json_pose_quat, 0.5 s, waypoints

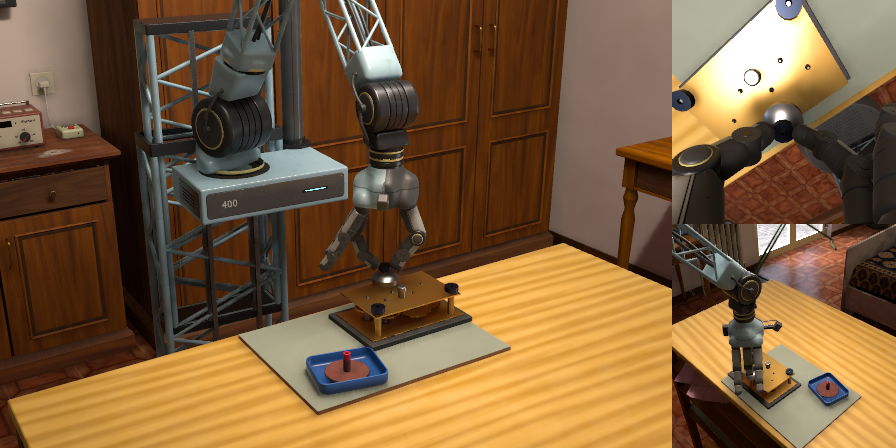R 605 76 110, 0 0 -100, -60 -80 0, 18, tips 0 -22 175, 30 103 174, 0 19 178, -30 103 173. Camera 1799 -636 699, -83 43 -35, 46 89 -1
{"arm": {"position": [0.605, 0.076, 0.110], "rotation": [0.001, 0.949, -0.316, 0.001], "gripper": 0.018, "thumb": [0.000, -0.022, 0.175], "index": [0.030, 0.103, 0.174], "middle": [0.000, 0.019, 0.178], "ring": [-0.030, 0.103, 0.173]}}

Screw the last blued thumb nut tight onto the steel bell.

{"arm": {"position": [0.604, 0.077, 0.108], "rotation": [0.001, 0.995, -0.102, 0.001], "gripper": 0.023, "thumb": [0.000, -0.026, 0.175], "index": [0.030, 0.104, 0.173], "middle": [0.000, 0.023, 0.178], "ring": [-0.030, 0.104, 0.173]}}
